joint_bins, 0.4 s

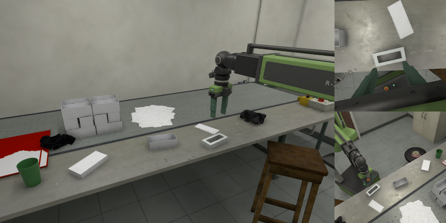R joints 21 88 0 -90 -6, 618 -216 167, 0 0 -100, -25 -97 0, 63. Torso joints 622. Camera 228 643 560, 59 -71 -39, -77 -64 0

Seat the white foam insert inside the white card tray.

128 128 128 128 128 147 96
